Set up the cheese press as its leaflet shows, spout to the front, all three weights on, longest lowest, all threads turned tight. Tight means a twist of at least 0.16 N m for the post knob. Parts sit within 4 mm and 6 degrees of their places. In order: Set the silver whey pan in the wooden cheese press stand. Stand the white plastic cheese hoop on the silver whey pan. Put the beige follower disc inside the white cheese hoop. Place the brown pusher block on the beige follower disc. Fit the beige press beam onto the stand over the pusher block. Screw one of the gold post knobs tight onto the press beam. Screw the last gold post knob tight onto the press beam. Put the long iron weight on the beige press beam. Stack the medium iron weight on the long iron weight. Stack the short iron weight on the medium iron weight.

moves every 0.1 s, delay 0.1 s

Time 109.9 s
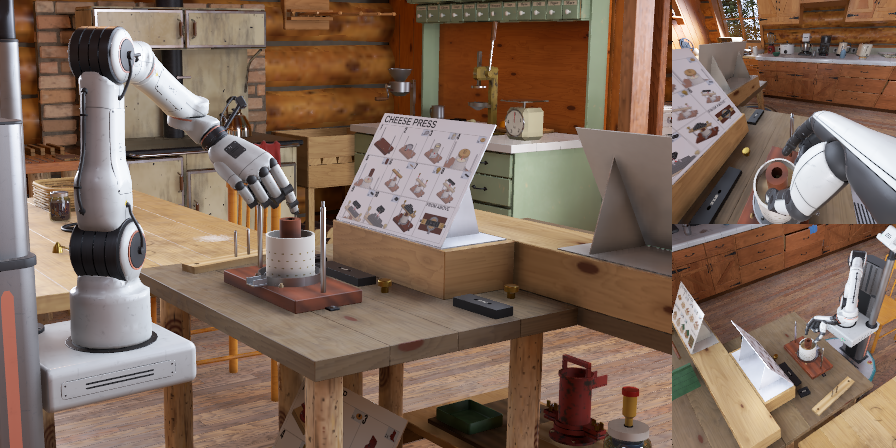C511 R467588799547583531554501416045t521521676i521612678m509562606r486557594l470555584e396506708

R451501526499498499500
R453510539499497500500
R460517544500497501500
R465521549500496502500
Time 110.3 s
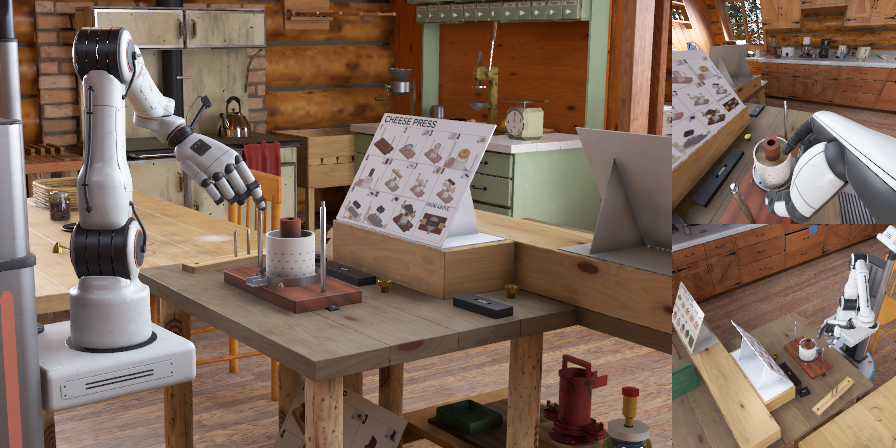C511 R447591813547582531557499418046t521520676i521613678m509562606r486557594l470555584e396507720

R469522551501496502500
R476522554501495501500
R484521556501495501500
R492522559501494501500
